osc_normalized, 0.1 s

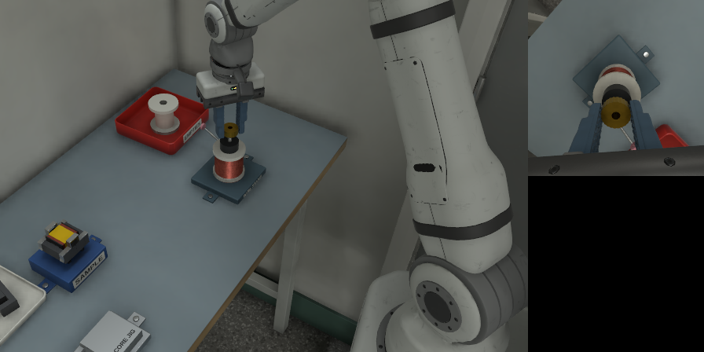R 488 -297 130, -1 0 -100, 74 67 0, 29. Base. Camera 188 480 821, 20 -69 -70, -94 -33 5

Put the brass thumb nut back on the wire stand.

[0.001, -0.002, -0.001, -0.001, -0.001, 0.017, 1.00, 0.000, 0.000, 0.000]
